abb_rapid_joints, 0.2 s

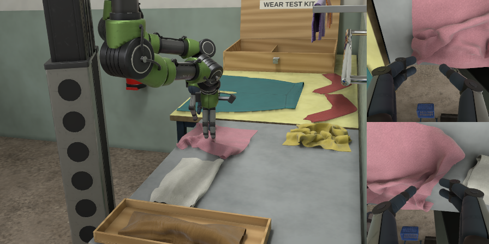R joints -48 -12 91 27 -46 136, 286 66 866, -1 0 -100, -19 -98 0, 44, tips 0 -31 145, 12 30 146, -12 30 146. L joints 24 -20 97 23 -107 39, 264 261 863, 1 4 -100, -47 -88 -4, 44, tips 0 31 145, 12 -30 147, -12 -30 147. Torso joints 824. Base. Camera 130 -1335 1405, 4 94 -34, 100 -6 -5
T_ROB_R: MoveAbsJ [-48.2,-11.8,90.9,27.4,-46.5,136.3], vmax, fine, tool0;
T_ROB_R: g_MoveTo 43.9;
T_ROB_R: Set_thumb [0.0,-31.3,145.1];
T_ROB_R: Set_index [11.5,29.8,146.4];
T_ROB_R: Set_middle [-11.5,29.6,146.2];
T_ROB_L: MoveAbsJ [23.7,-19.9,97.3,23.1,-107.4,39.3], vmax, fine, tool0;
T_ROB_L: g_MoveTo 44.2;
T_ROB_L: Set_thumb [0.0,31.1,145.5];
T_ROB_L: Set_index [11.5,-30.3,146.6];
T_ROB_L: Set_middle [-11.5,-30.1,146.6];
Set_torso [824.3];
Set_base [0.0,0.0,0.0];

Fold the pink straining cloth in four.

T_ROB_R: MoveAbsJ [-42.9,-8.3,87.7,26.7,-46.9,137.2], vmax, fine, tool0;
T_ROB_R: Set_thumb [0.0,-31.6,145.1];
T_ROB_R: Set_index [11.5,30.1,146.3];
T_ROB_L: MoveAbsJ [21.9,-22.0,98.6,24.9,-105.7,41.8], vmax, fine, tool0;
T_ROB_L: g_MoveTo 44.6;
T_ROB_L: Set_thumb [0.0,32.0,145.4];
T_ROB_L: Set_index [11.5,-30.4,146.5];
T_ROB_L: Set_middle [-11.5,-30.3,146.6];
